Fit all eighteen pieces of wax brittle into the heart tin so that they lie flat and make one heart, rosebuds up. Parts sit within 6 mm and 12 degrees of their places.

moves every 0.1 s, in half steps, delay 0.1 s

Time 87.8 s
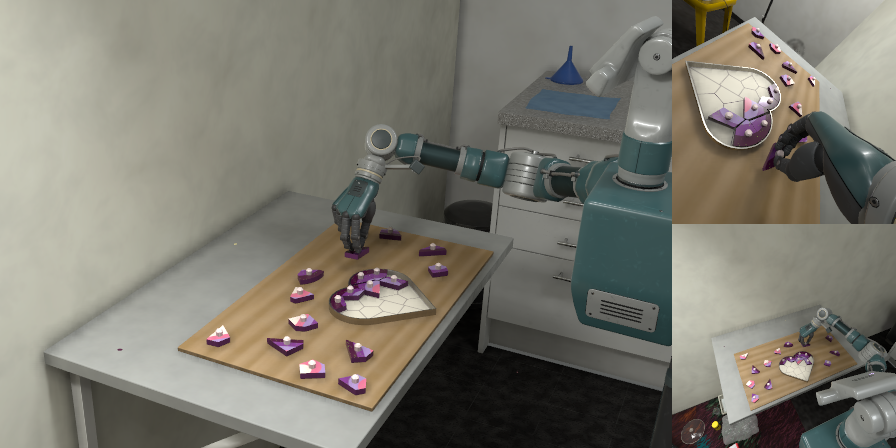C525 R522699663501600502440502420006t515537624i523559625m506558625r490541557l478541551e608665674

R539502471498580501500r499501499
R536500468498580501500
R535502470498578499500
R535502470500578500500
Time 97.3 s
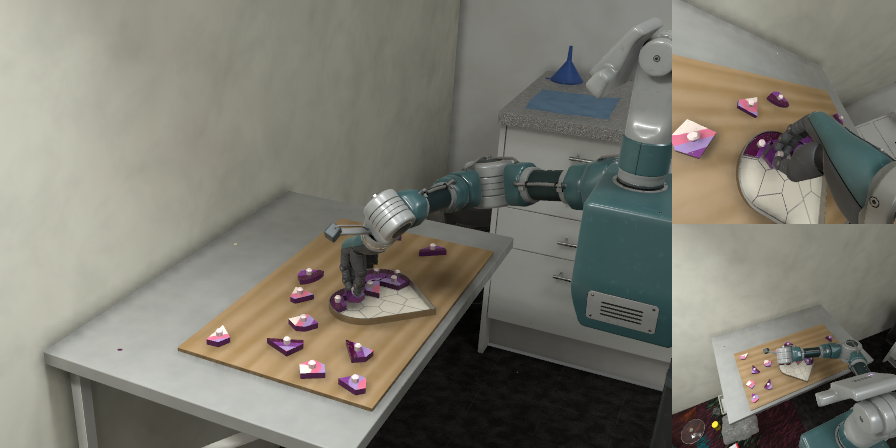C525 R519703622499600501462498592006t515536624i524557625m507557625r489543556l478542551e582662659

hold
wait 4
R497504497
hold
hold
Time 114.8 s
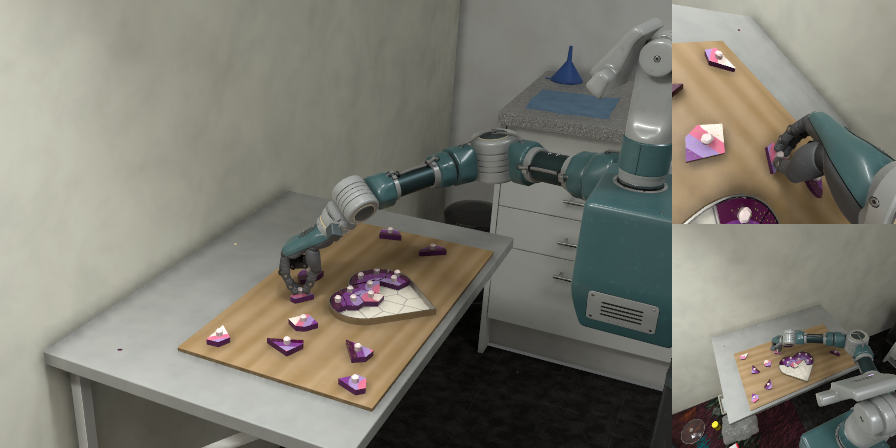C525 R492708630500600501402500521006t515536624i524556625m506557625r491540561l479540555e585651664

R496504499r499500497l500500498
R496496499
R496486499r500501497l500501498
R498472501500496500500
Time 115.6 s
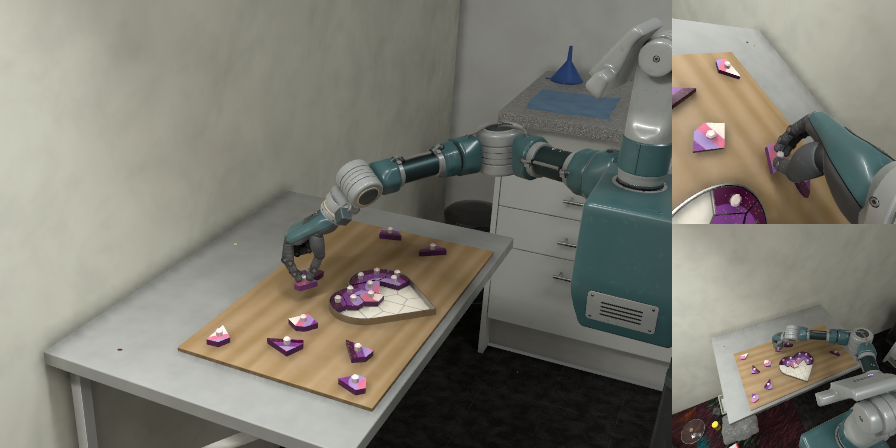C525 R495700630500600501400500508006t515536624i524556626m506557625r490541557l478541552e587647667

R547496511501426498500r500501499
R551500510498420499500
R551502510498418499500
R553504512498416499500
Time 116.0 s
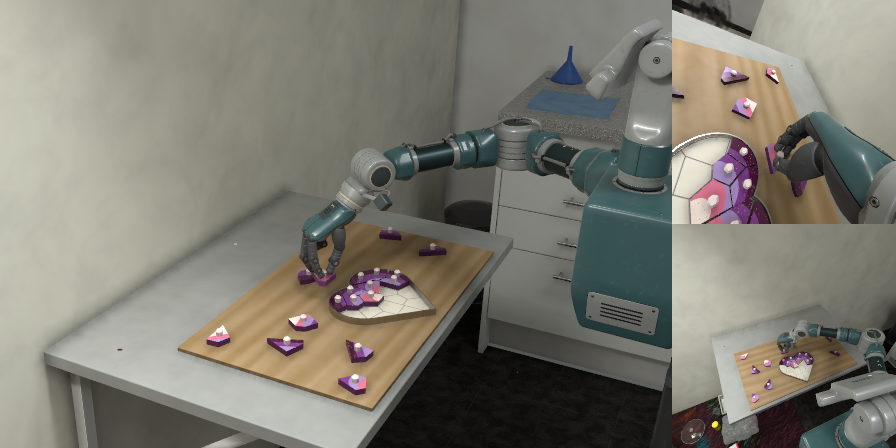C525 R507699632500600501412500453006t515536624i524556626m506557625r490542556l478541551e599647674

R553504510499416498500
R553504510499418498500
R553504510500418500500e526500511
R553504512500416500500e518492509
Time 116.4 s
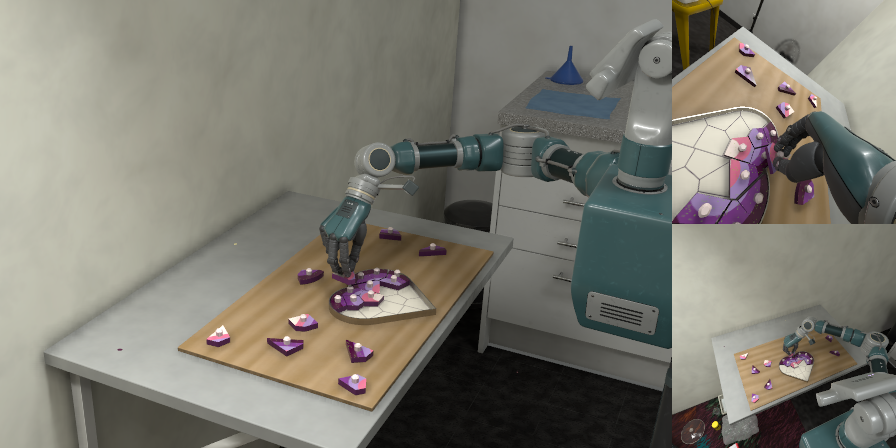C525 R519699634500600501452501412006t515536624i524556626m506557625r490542556l478541551e601651675

R553502512501416498500
R553506510501416498500
R551506510499418498500
R545508510499428496500
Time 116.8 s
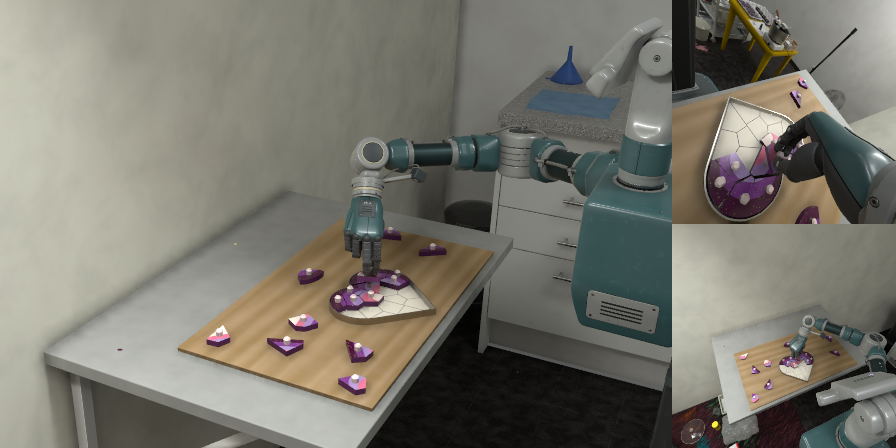C525 R530699636499600500509501400006t515536624i524556626m506557625r490542556l478541551e599652673

R537512508501442496500
R523522506502460499500e518490511
R512530503501476498500
R501522502501490498500
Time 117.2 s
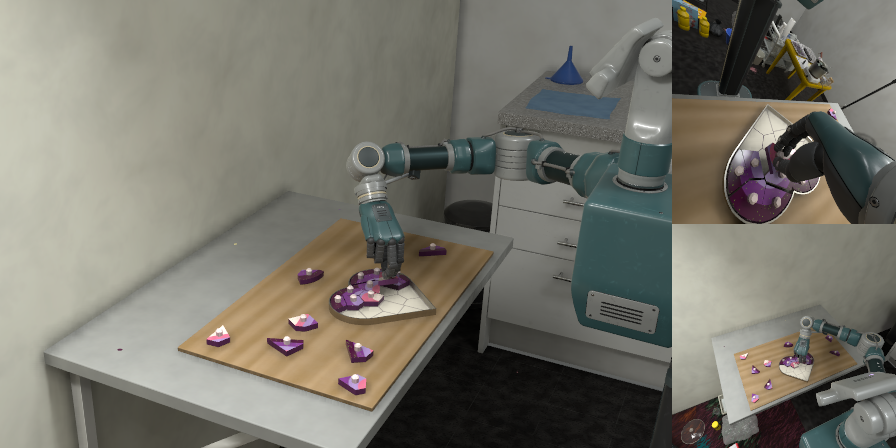C525 R537702637499600501539501408006t515536624i524556626m506557625r490542556l478541551e597653672

R498514501501496498500
hold
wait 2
R494504500501500498500
R494506498501500496500
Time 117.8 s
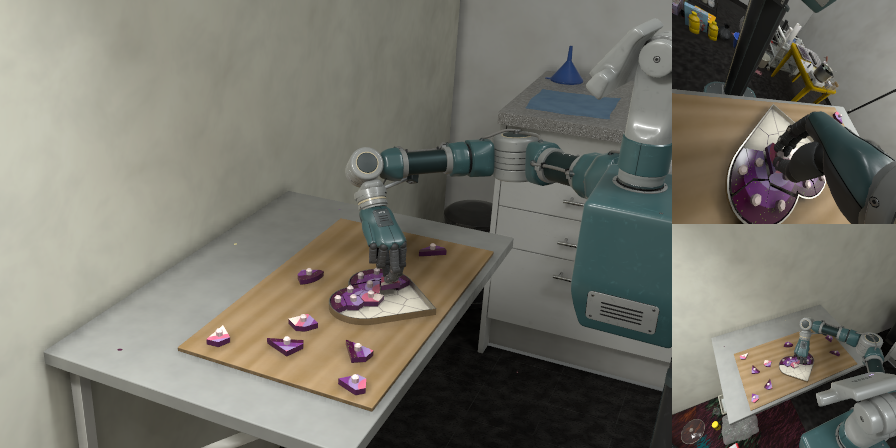C525 R537703637500600501540501408006t515536624i524556626m506557625r490542556l478541551e597653672

R494510498503498497500
R494512500
R493514502
R491514502500502500500
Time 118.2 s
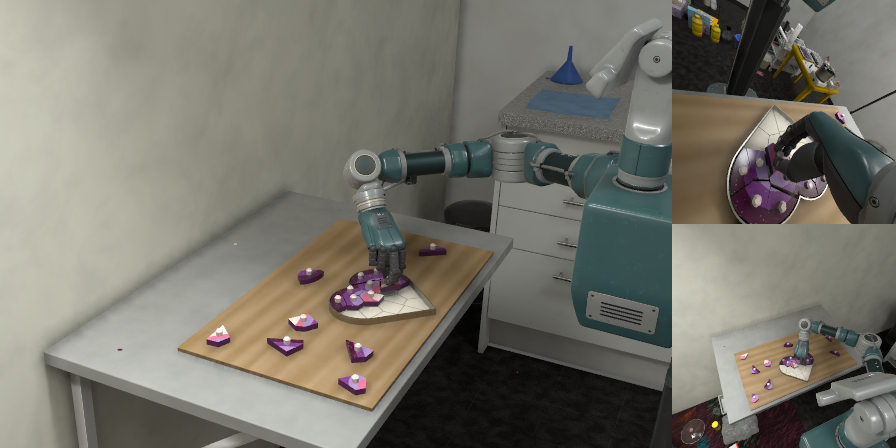C525 R537705637502600502541501409006t515536624i524556626m506557625r490542556l478541551e596654671

R491514502
R489514501
R491512502
hold
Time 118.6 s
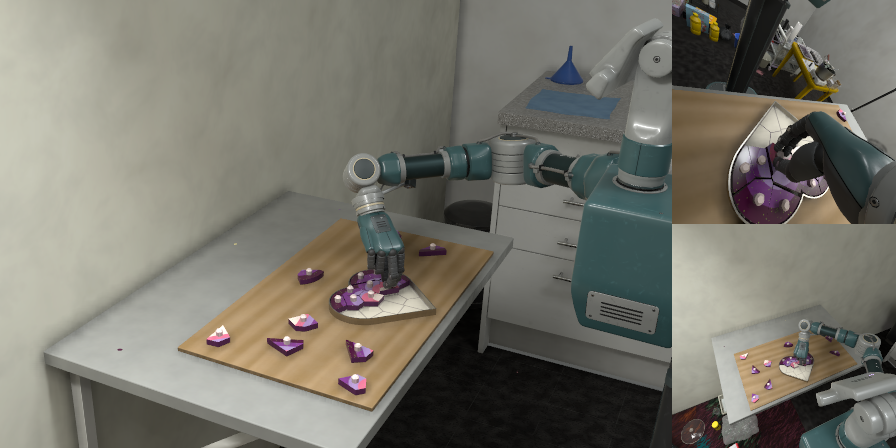C525 R536707637502600502540501408006t515536624i524556626m506557625r490542556l478541551e595655671

hold
R495504503
hold
Rt500505498i500498499m500498499
R494506500t500501500i500499500m500499500
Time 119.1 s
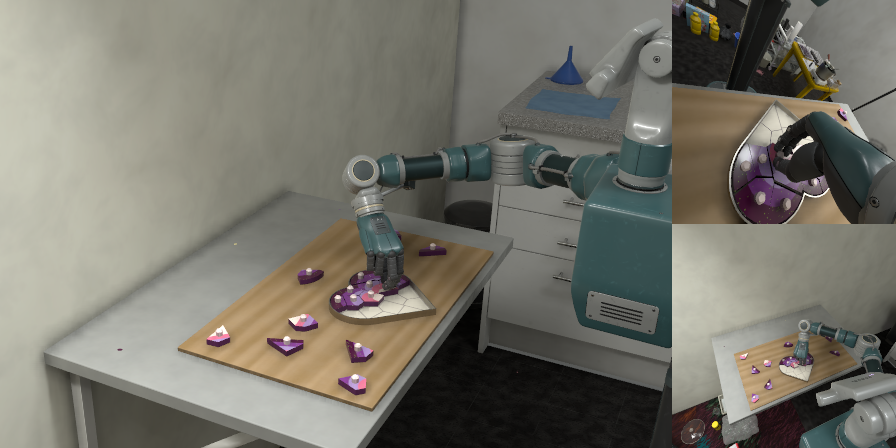C525 R536707638502600502540501408006t515536624i524556625m506557625r490542556l478541551e596655671

R494508500t500499500i500501500m500501500
Rt500498500i500502500m500502500
Rt500498500i500503500m500503500
R494504500t500497500i500504500m500503500
R494500500t500494500i500508500m500507500r500498502l500499502
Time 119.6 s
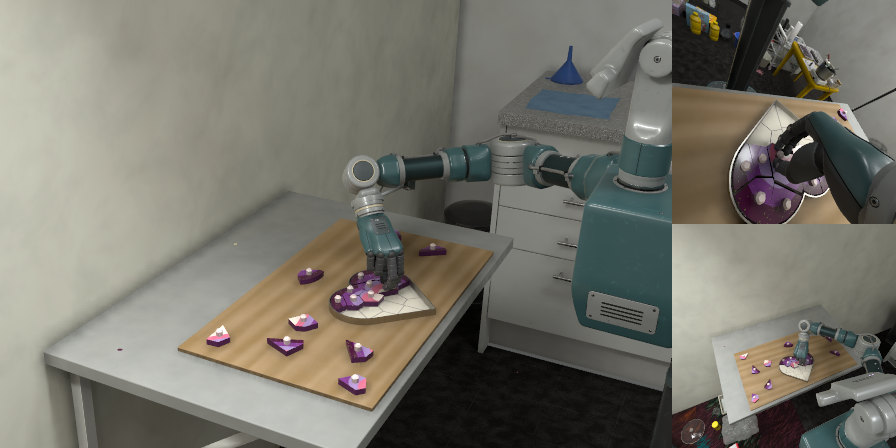C525 R536707638502600502540501408010t515534624i524558625m506559625r490542556l478541551e595655671

R494492500t500493500i500508500r500498506l500499503
R493482502500502500500t500497500i500504500m500503500l501497504
R486474505500506500500l501499505
R473476509500516500500t500502500i500499500r500500502
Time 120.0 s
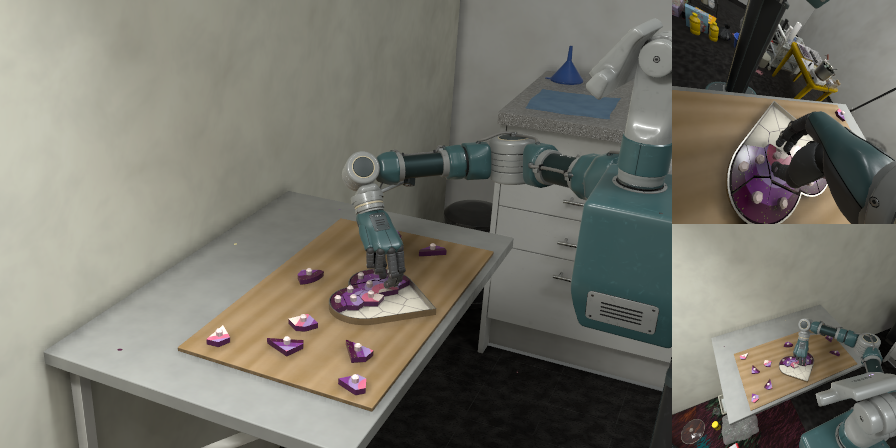C525 R536704638502600502539501408022t515528624i524565625m506564625r490540562l479539556e596654671

R450482516500528500500r500500502l500500503
R427492524500544500500i500499500r500500504l500500503
R402498534499562502500t500505499i500498499m500498499r500500502l500500501e498484501
R386502540501572502500t500501500i500499500m500499500r500500502l500500501e492482498
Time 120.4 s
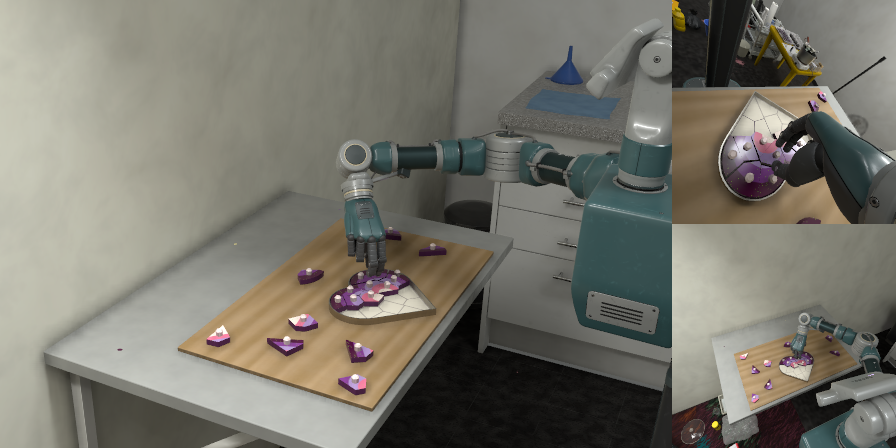C525 R523701642502600501510501401019t515530624i524564625m506564625r490540565l479539559e591652668

R379504542501576502500t500501500e487484494
R386510540501572502500t500504499i499498500m500498500r500500499l500500499
R397516536501564502500t500500501i500499500m500499500r500500501l501500500
R419520530501548502500t500501500i500499500r499500500
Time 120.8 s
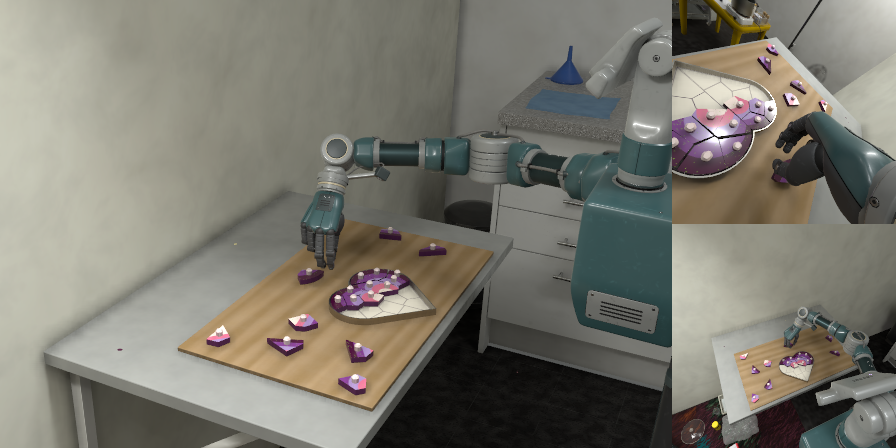C525 R502702649501600501462501408014t515533624i523562625m506562625r490540565l479539559e582652662

R445520520501530502500t500505499i500497499m500498499r500501499l500500499
R465516513501516502500t500499500i500499500m500500501r500501500l500500501
R479512509r500500501
Rm500501501l500500501
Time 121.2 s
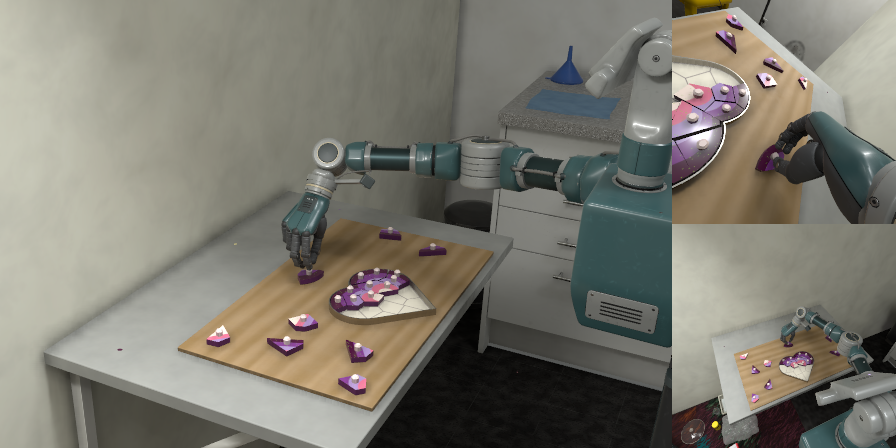C525 R495704652500600501449501414013t515533624i524561625m506562626r490541566l479539560e579653659

R489504503500500500500
R491504504
hold
hold
hold
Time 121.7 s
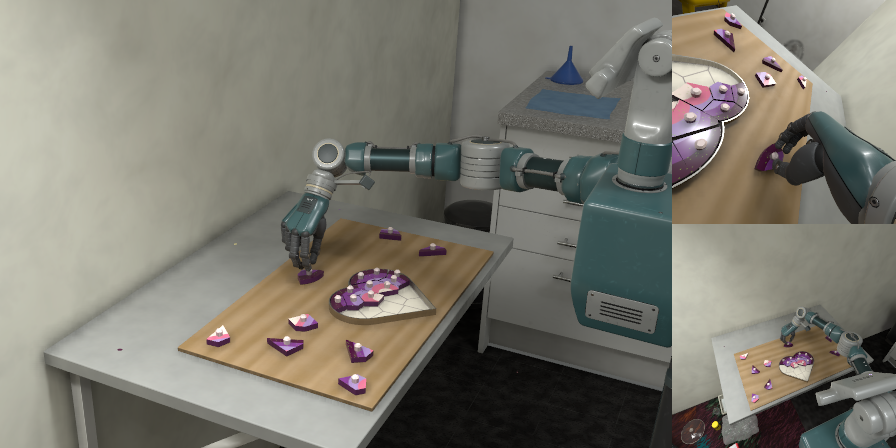C525 R496704652500600501448501414015t515532624i524561625m506562626r490540566l478539560e579653659

hold
hold
R491504504
hold
R491504504
R491504504
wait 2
R491512504
R493520504500502500500
R493524504
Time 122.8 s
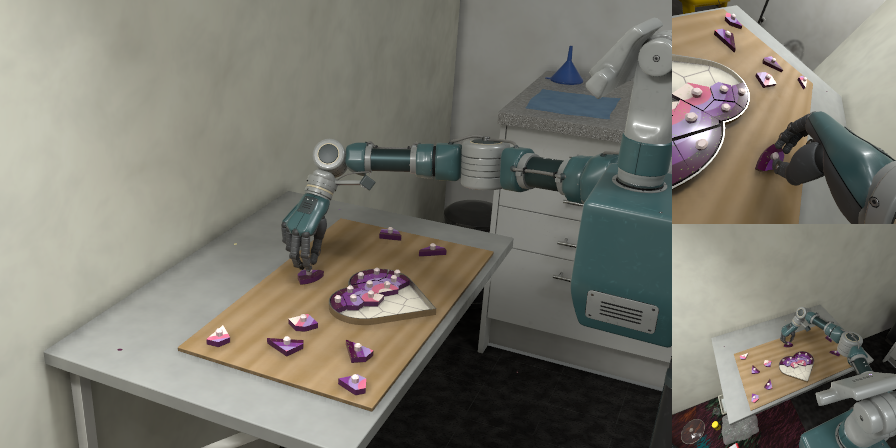C525 R496705652500600501448501414015t515532624i524561625m506562626r490540566l478539560e580654659

R490520506
R488516505
R489512503t500502500i500499500m500497500
Rt500505500i500496500m500495500
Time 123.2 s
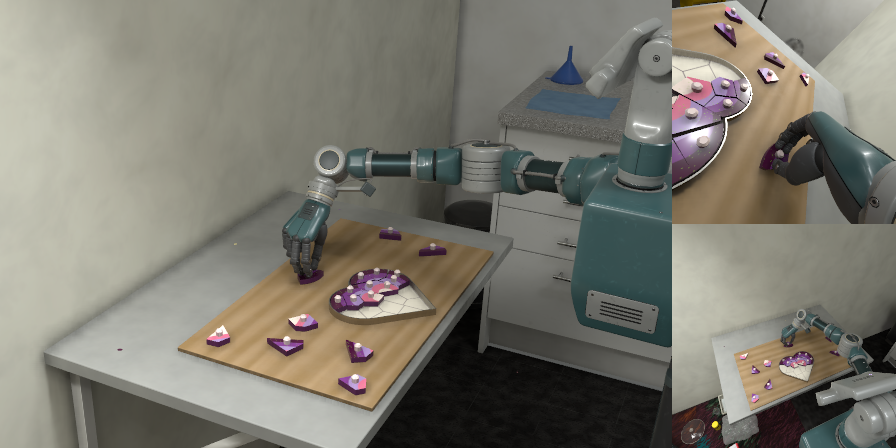C525 R496708652500600501448501415015t515532624i524561625m506562626r490540566l478539560e580655659

Rm500494500
Rt500506500i500496500m500494500
Rt500506499i500495500m500500499
Rt500501499i500499500m500498499
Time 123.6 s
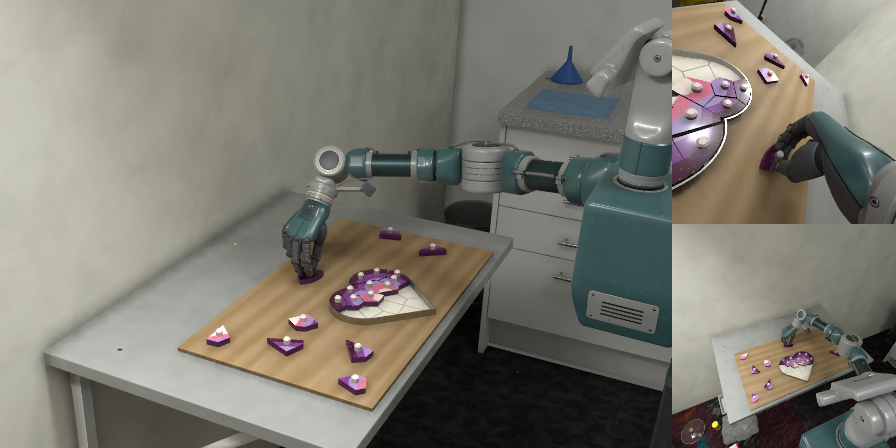C525 R496708652500600501448501415008t515535625i524558625m506557626r490540566l478539560e579655659

Rt500506498i499499499m500496498r500500499l500500499
Rt501510497i499497498m499493498r500500497l501500497
hold
Rm500495498r500500497l501501497
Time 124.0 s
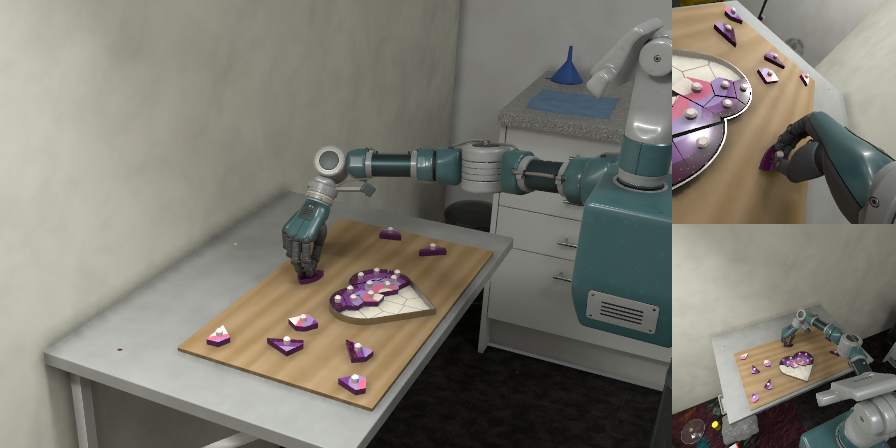C525 R496708652500600501448501415006t515536624i524557625m506557626r490540565l479539559e579655659

R490508506r500500497l501500497
hold
R491506504t500508498i499496499r500500497l500500498
R491498504
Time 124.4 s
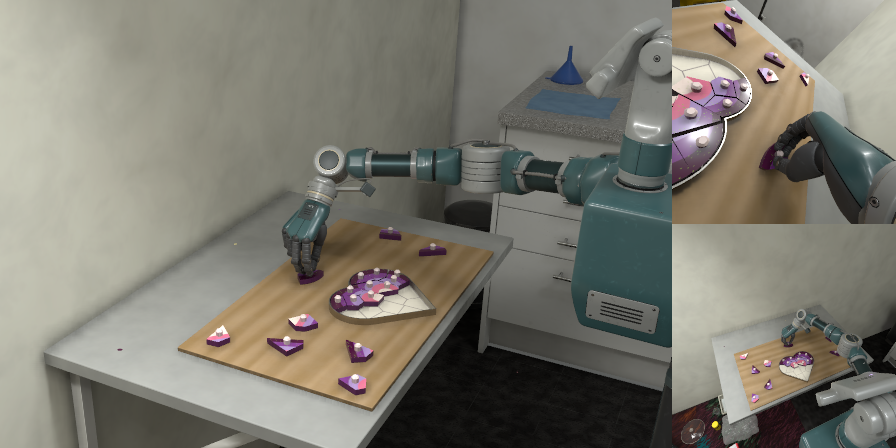C525 R496708652500600501448501415005t516536624i524557625m507556625r490540561l479539555e579655659

R491490504r500501497l500500498
R494474500498502499500
R498464493500508500500t500508497r500501498l500501498e553470550
R508466477501520498500e570464562
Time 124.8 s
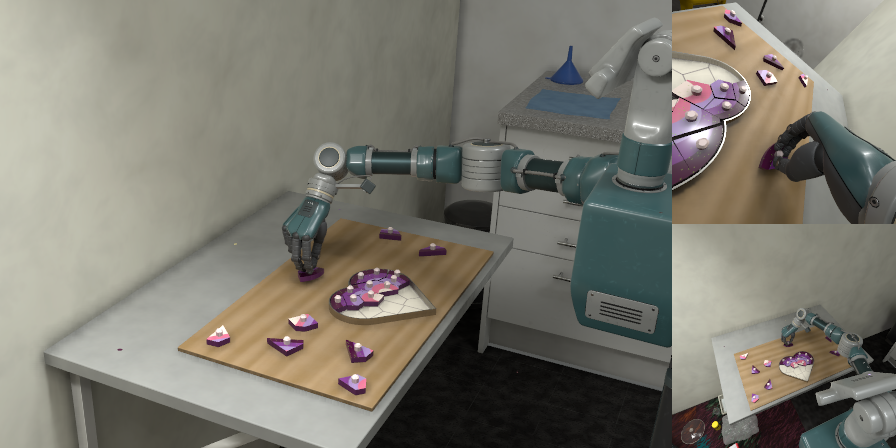C525 R496704651500600500447500415006t516536625i524557625m507556626r490541558l479539553e581653661

R519476460501532498500
R533488440500548500500r499501499l500501499
R540494428500558500500
R543500418498562499500
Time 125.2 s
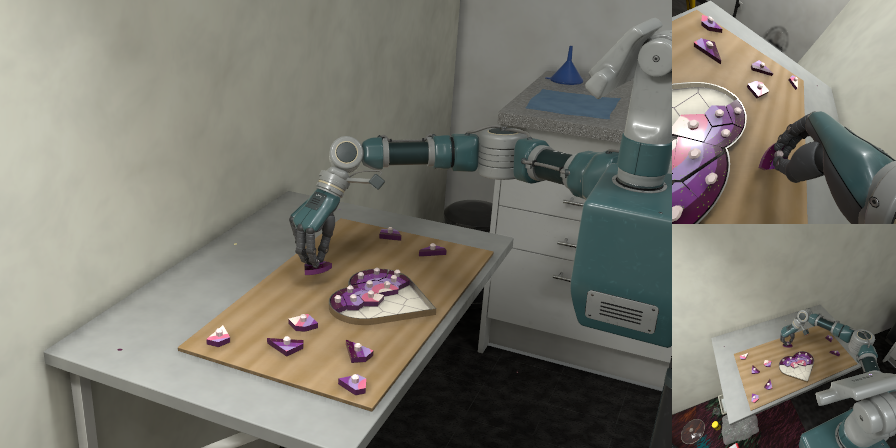C525 R502699642500600502426501432006t516536624i524557625m507556626r490541557l478541551e595648672

R541502418498560499500r500501499
R540504420498558499500
R540502420498558499500
R540504422500560500500
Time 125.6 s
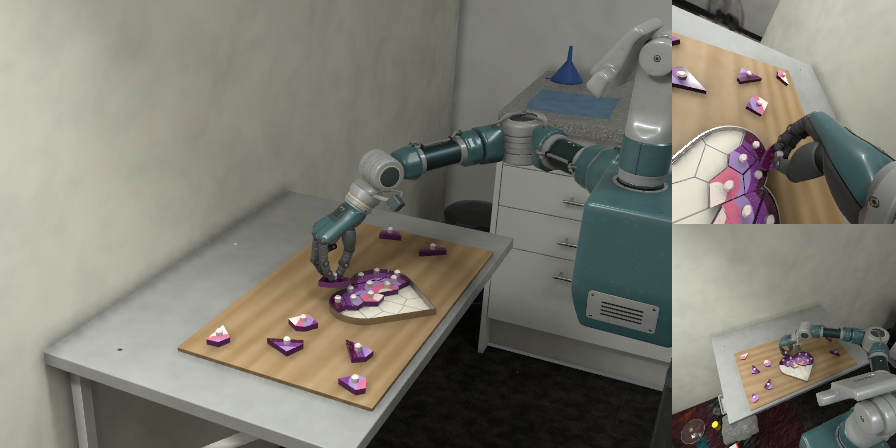C525 R511699626501600501405501468006t516536624i524557625m507556626r490542556l478541551e600642675

R535506431500556500500
R528512443500548500500e494558492
R516522463500532500500e498562493
R507528481500518500500e503538497
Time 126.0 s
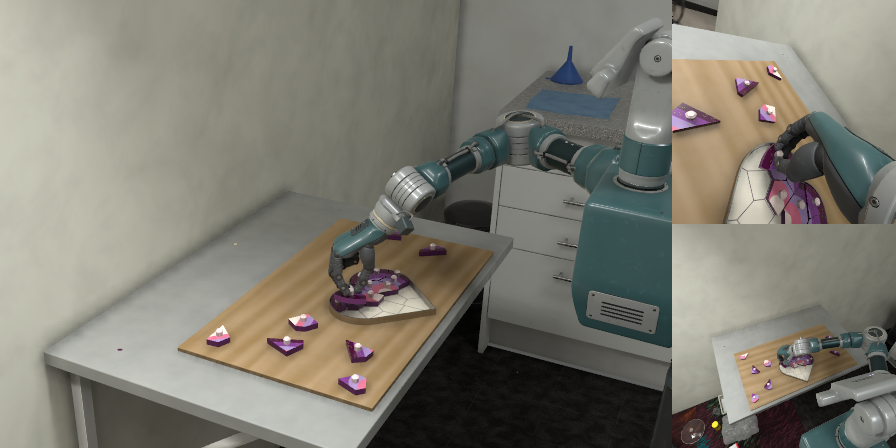C525 R518700614500600501400500500006t516536624i524557625m507556626r490542556l478541551e597647673

R498520493500508500500e504504501
Re507496504
R496506499
hold
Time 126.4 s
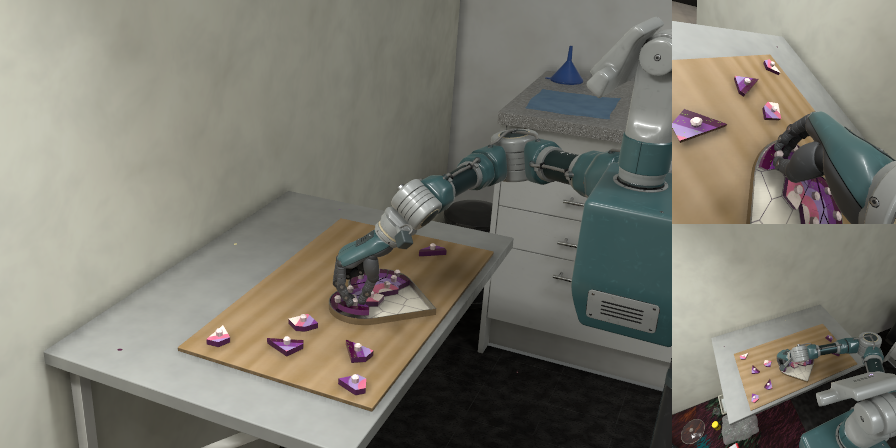C525 R520703612499600501400499509006t516536624i524557625m507556626r490542556l478541551e596652672

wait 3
R494504500
R494508500
R496512501
R496514499
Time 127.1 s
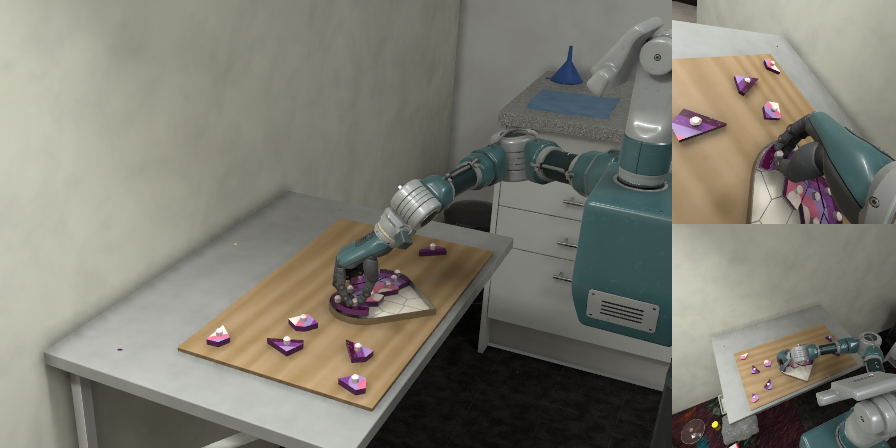C525 R519704612500600501400500509006t516536624i524557625m507556626r490542556l478541551e596652672

R494514500500504500500
R494514500
R494514500501504498500
R494512500501504498500
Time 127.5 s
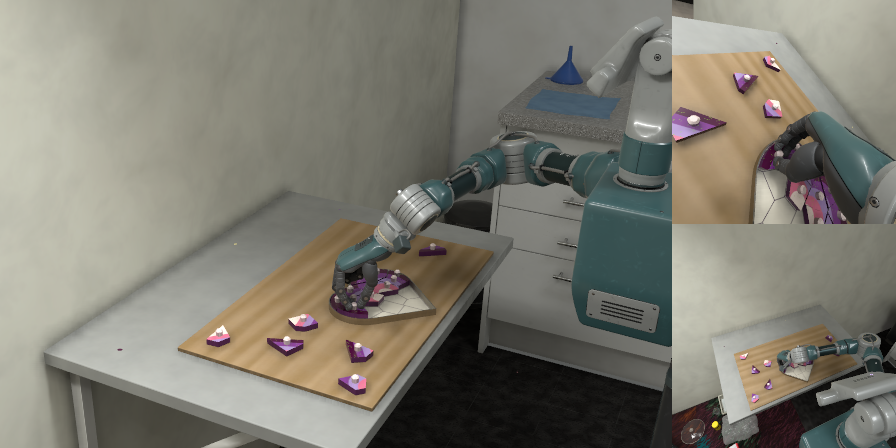C525 R519706612500600501401500511006t516536624i524557625m507556626r490542556l478541551e596654671

hold
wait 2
R496506499t500505499i499497499m500497499
R496508499t500501500i500499500m500499500
Rt500499500i500501500m500501500
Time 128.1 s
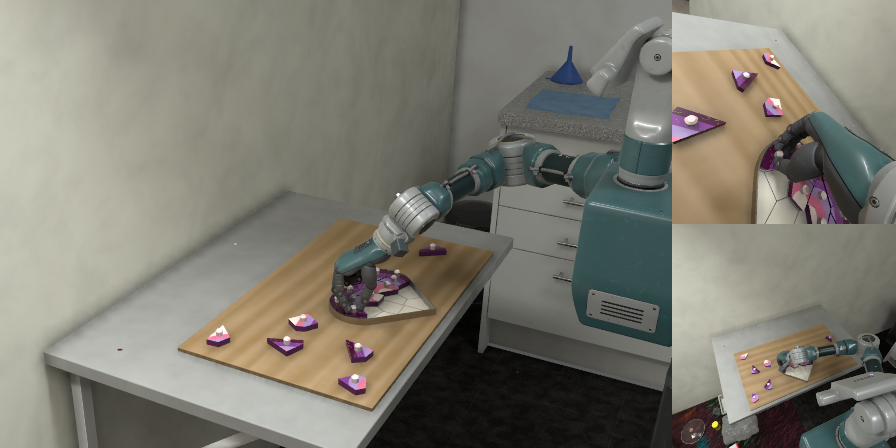C525 R519707612500600501401500513006t516535624i524557625m507556626r490542556l478541551e596654671

Rt500499500i500502500m500502500
Rt500498500i500503500m500503500
R496504499t500497500i500503500m500503500
R496496499t500494500i500506500m500508500r500499502l500499501
R496486499t500493500m500508500r500497503l501497503
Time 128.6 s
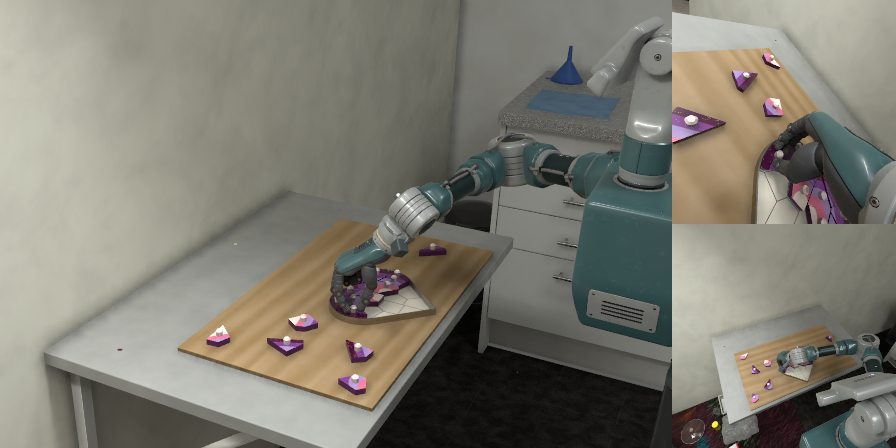C525 R519707612500600501401500513012t516533624i524560625m507559625r490542556l478541551e595654671

R496476493t500497500i500503500m500504500r500499506l501498505
R496474482500502500500r500499504
R496480460500508500500r500500503
R498488437500514500500t499503500i500497500m500497500r500500505l500500504e457492474
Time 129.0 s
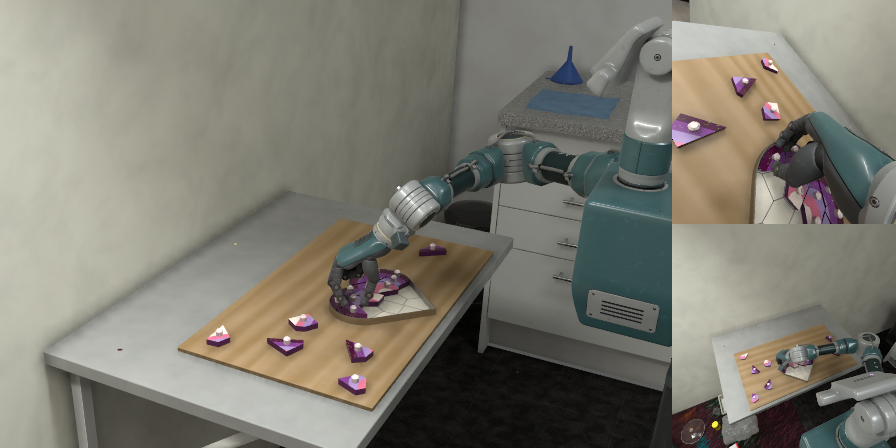C525 R519702610500600501401500514021t516529624i524564625m507565625r490540562l479539556e593653670

R496496406500520500500t500504499i500498499m500498499r500500504e429498450
R498500385500524500500t500508498i499497499m500496498r500501500l500501500e409504424
R497504373501526498500t500501500i499500500m500499500r500500501l501500501e401506407
R499504373501526498500t500503500i500498500m500498500r500500499l501500500e404510389
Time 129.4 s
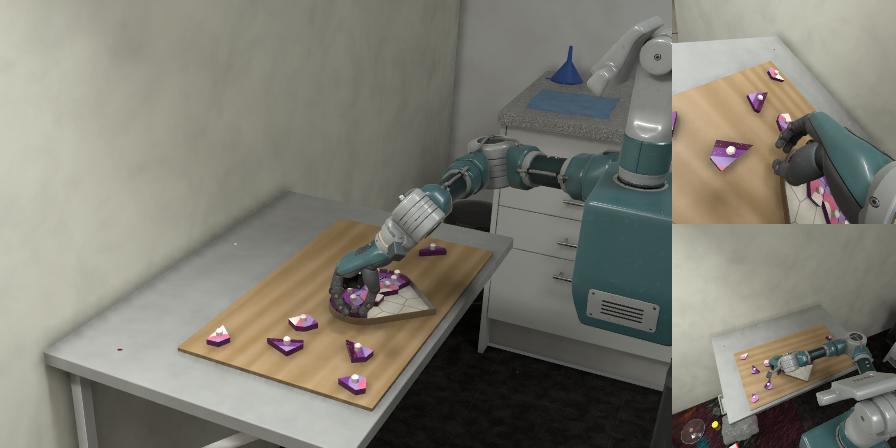C525 R519701590499600501404499528012t515534623i523562624m507561624r490541564l478539558e576654655

R499504373500526500500t500504499i500497500m499497500r500500497l500500498e411508378
R500504376500524500500t500498501i500500501m500500501r500500501l500500501
R499512388500522500500i500501501
R498518408500518500500r500500502l500500502
